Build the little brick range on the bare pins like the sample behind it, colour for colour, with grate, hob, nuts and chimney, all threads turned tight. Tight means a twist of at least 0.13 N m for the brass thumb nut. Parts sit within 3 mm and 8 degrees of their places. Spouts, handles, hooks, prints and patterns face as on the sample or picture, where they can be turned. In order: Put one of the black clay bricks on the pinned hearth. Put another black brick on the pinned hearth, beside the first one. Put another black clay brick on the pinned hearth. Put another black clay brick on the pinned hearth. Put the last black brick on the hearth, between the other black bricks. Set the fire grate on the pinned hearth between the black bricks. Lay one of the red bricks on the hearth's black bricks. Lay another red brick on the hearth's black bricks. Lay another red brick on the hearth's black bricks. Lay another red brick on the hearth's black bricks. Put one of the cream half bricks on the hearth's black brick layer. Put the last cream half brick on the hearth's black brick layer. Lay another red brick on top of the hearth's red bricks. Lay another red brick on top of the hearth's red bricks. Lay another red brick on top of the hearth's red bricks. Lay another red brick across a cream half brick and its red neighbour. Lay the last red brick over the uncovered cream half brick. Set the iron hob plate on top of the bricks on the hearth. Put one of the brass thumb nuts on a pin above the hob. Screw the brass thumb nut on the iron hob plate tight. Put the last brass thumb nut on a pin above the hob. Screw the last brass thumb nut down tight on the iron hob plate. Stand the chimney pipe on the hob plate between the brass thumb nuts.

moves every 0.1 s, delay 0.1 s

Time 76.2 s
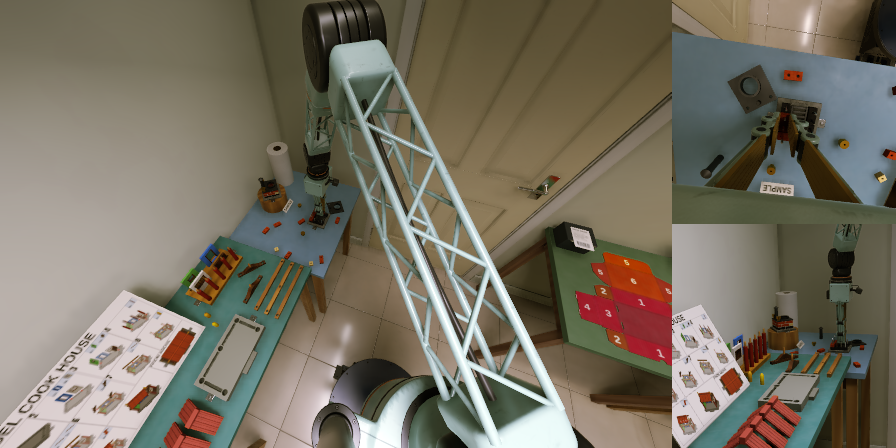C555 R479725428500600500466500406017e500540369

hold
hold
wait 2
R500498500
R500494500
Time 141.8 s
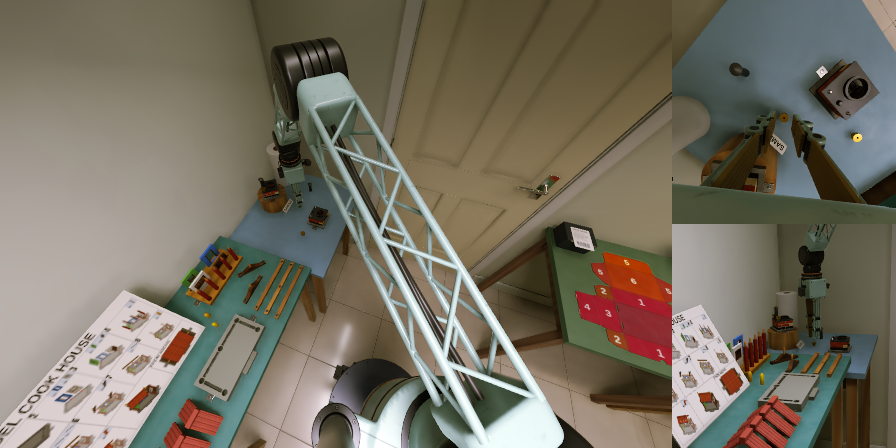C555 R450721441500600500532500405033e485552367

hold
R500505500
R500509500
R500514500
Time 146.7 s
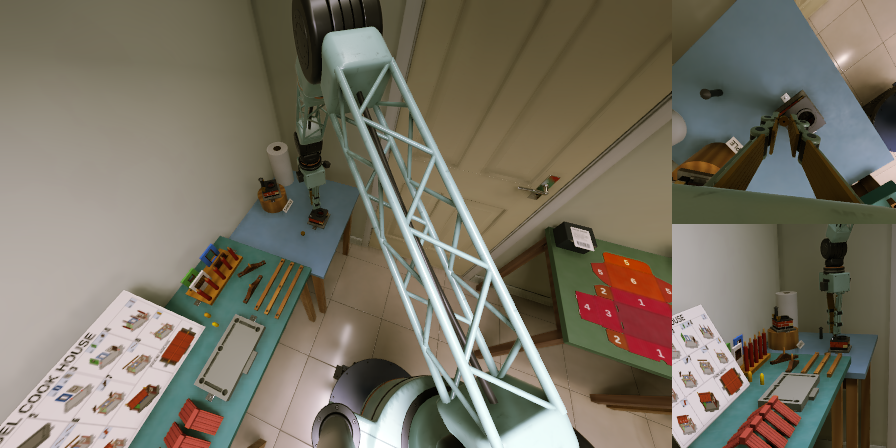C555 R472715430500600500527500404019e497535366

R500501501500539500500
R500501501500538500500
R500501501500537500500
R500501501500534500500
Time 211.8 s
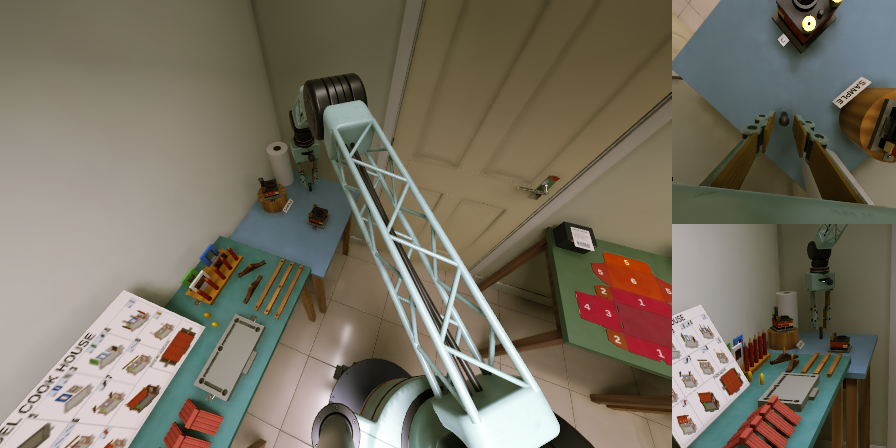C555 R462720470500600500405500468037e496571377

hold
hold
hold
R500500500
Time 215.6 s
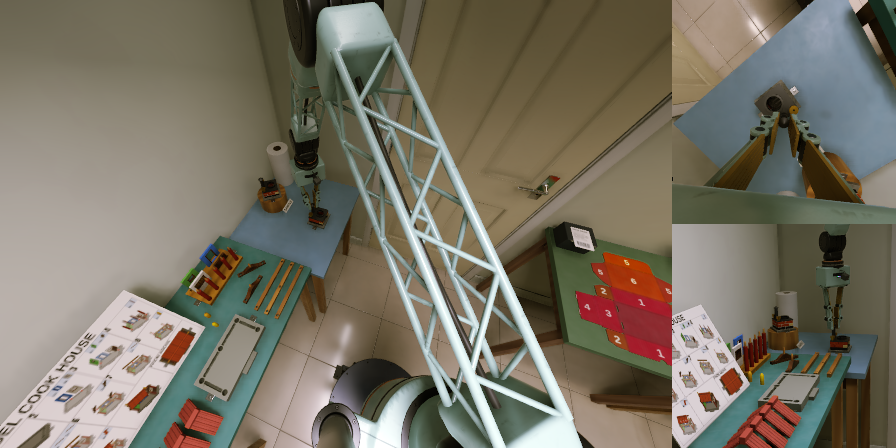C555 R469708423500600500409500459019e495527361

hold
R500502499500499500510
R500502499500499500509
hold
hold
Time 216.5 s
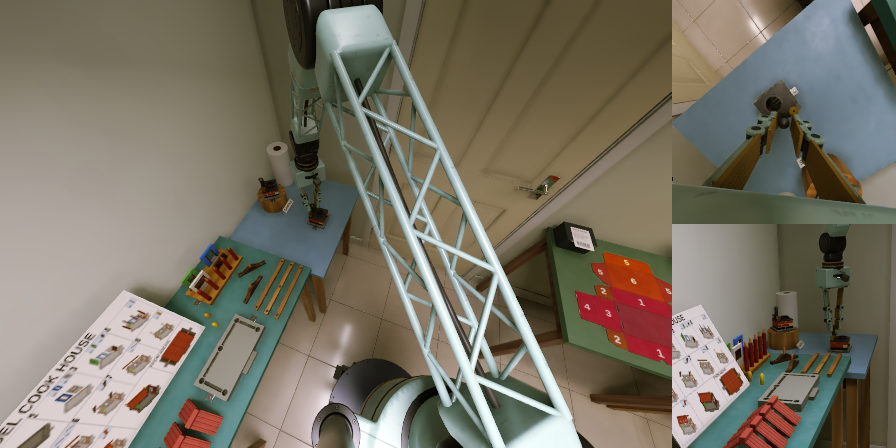C556 R469709423500600500409500458029e495527361

R501482500500500500540
R507468497500496500540
R516457495500490500540
R530452489500482500540
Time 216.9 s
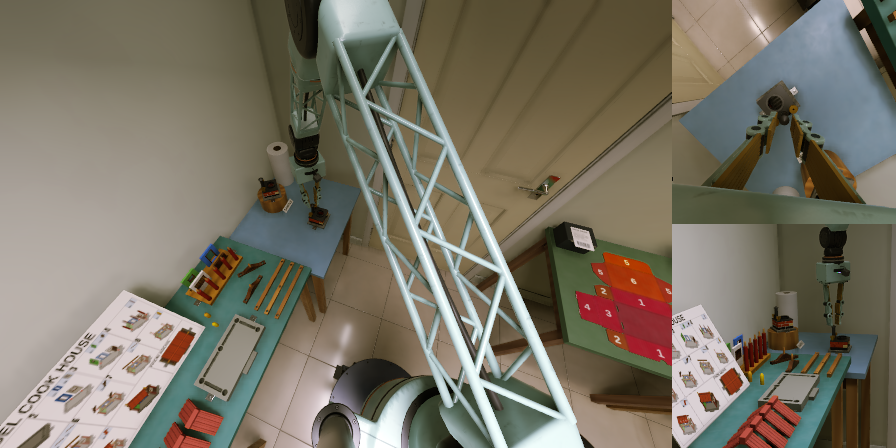C556 R471699422500600500411500454036e499517357

R541456485499475499540
R550469482499470499540
R552483481498468499540
R551495481498470499540
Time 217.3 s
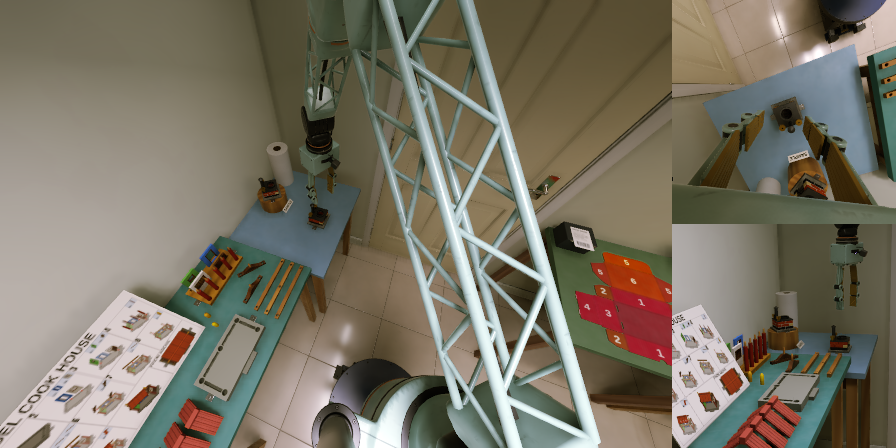C555 R488683417499600502434501425093e512501350

R545499483498473499540
R533500488499480499535
R521500493499487498500
R510501497
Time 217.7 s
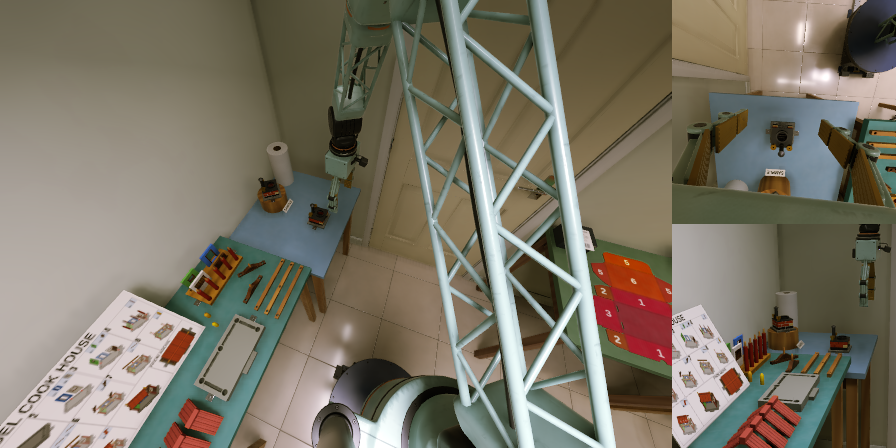C555 R504682411499600501463501407150e521497350

hold
R501501499499500499500
hold
hold
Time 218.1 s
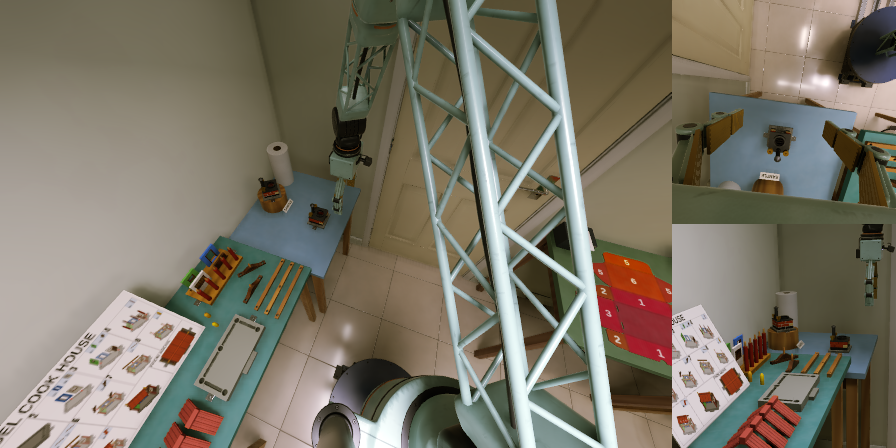C556 R506682410500600500466500406150e521497350

hold
hold
hold
hold
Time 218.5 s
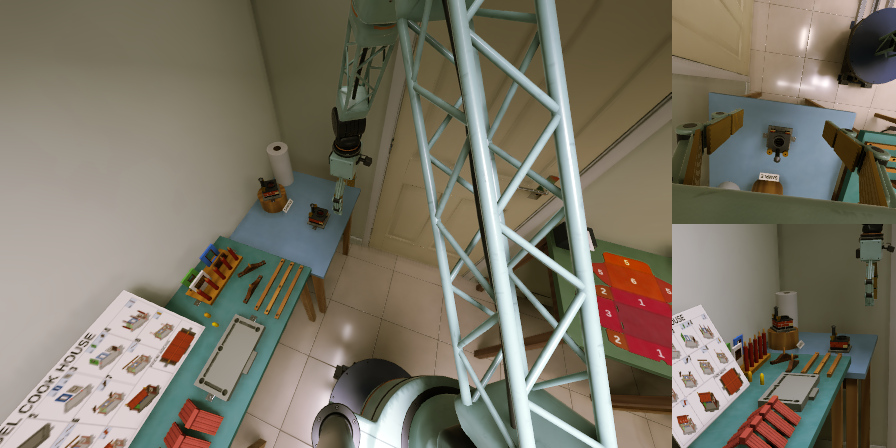C556 R506682410500600500466500406150e521497350

hold
hold
hold
hold
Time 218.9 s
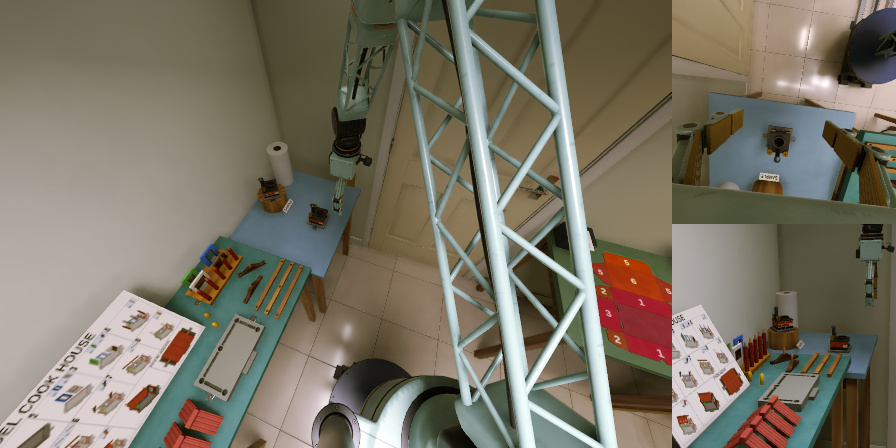C556 R506682410500600500466500406150e521497350

done
